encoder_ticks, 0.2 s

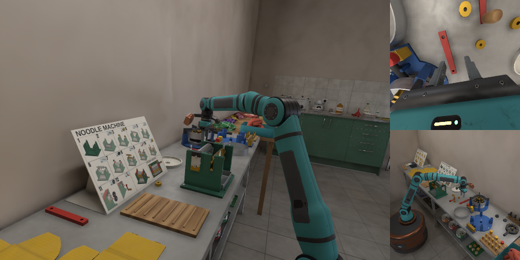R joints 43 23 75 0 81 -36, 670 -563 99, 0 1 -100, 13 99 1, 44. Base. Camera 333 782 455, 28 -94 -21, -95 -30 8
2536,2315,2905,2053,2975,1643,44,0,0,2048

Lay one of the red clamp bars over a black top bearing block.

2544,2348,2892,2051,2951,1634,44,0,0,2048
